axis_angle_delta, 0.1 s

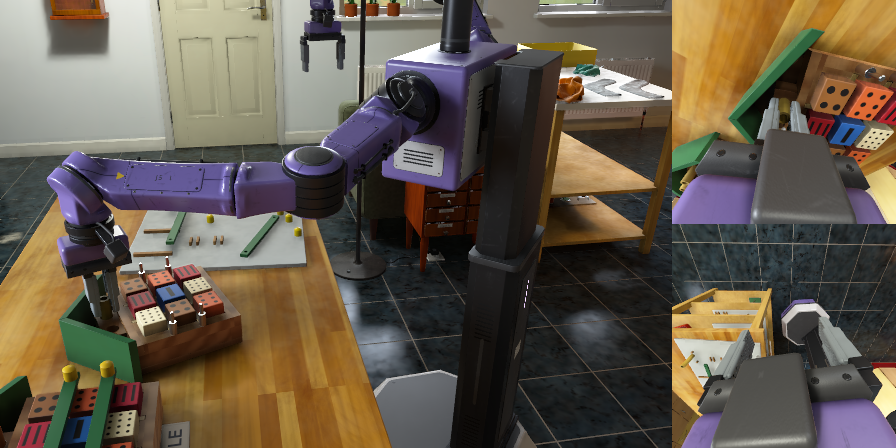R 529 -244 278, 0 0 -100, -62 -79 0, 94. L 335 724 70, 1 0 -100, -46 -89 0, 17. Base. Camera -406 1239 596, 47 -78 -42, -86 -52 0

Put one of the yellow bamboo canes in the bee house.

left position: 0.0 -0.1 0.0; rotation: -0.02 0.01 -1.00 0.5; gripper: 3.2
base: 0.0 0.0 0.0
